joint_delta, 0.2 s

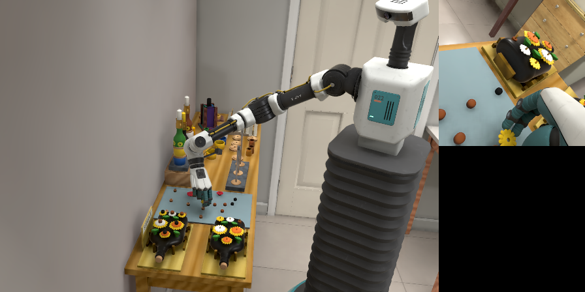R joints -2 58 64 99 -70 -89, 313 -551 45, 0 0 -100, 59 81 -1, 24, tips 15 27 124, 24 66 125, 6 66 126, -10 40 59, -21 40 54. Torso joints 426. Base. Camera 1440 233 977, -75 -48 -45, -55 83 4

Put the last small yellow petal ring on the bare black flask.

R421554625543563582485t501510498i499496499m500494498r500501498l500501498 B500500500
